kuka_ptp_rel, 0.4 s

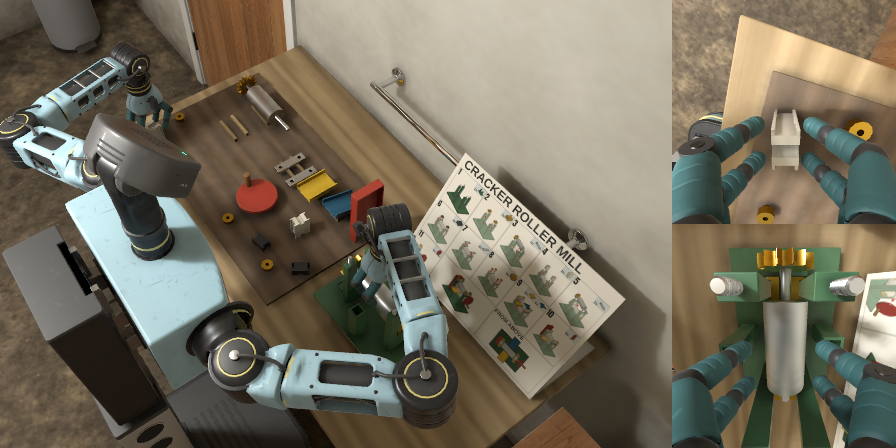R joints 100 51 -98 119 -84 86 -114, 407 -159 961, 0 2 -100, 100 2 0, 55, tips 19 -36 131, 19 36 131, -19 36 131, -19 -35 131. L joints 114 122 -115 104 -103 89 2, 251 589 873, 0 0 -100, 96 29 0, 33, tips 19 25 131, 19 -25 131, -19 -25 131, -19 25 131. Torso joints 677. Base. Camera -42 -641 2119, 33 47 -82, 81 -58 -1

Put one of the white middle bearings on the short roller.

R: PTP_REL {A1 1.06, A2 -0.43, A3 0.98, A4 -0.18, A5 1.50, A6 1.28, A7 1.29}
R: GRIP(40.4)
R: SET_thumb({thumb_x 0.0, thumb_y 10.9, thumb_z 0.0})
R: SET_index({index_x 0.0, index_y -11.4, index_z 0.0})
R: SET_middle({middle_x 0.0, middle_y -11.4, middle_z 0.0})
R: SET_ring({ring_x 0.0, ring_y 10.7, ring_z 0.0})
L: PTP_REL {A1 -0.02, A2 -0.03, A3 0.05, A4 -0.02, A5 0.04, A6 0.03, A7 0.00}
L: GRIP(26.1)
L: SET_thumb({thumb_x 0.0, thumb_y -4.5, thumb_z 1.0})
L: SET_index({index_x 0.0, index_y 6.0, index_z -0.1})
L: SET_middle({middle_x 0.0, middle_y 5.9, middle_z -0.1})
L: SET_ring({ring_x 0.0, ring_y -3.9, ring_z 1.0})
